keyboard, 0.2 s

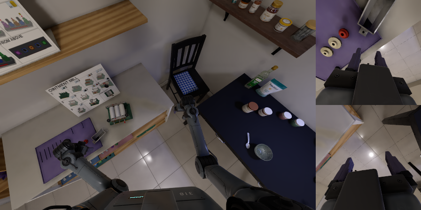R 189 823 265, 0 100 0, 100 0 6, 94. L -503 823 -18, 1 100 0, 96 -1 -28, 42. Base. Camera 921, 0 93 36, 100 0 0

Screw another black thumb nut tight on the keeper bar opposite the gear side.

L> a24 f11 s36 q20
